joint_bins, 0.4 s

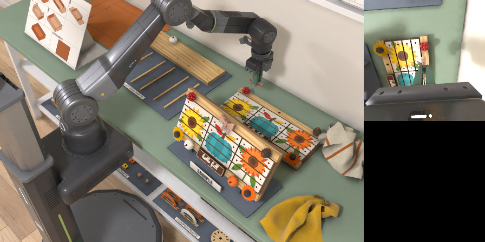R joints 19 62 49 0 69 73, 680 -280 125, 0 -1 -100, 100 -3 0, 7. Torso joints 494. Base. Camera -407 -930 1229, 49 48 -73, 68 -73 -2

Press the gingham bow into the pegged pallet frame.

151 151 85 128 148 105 0 128 128 128 128
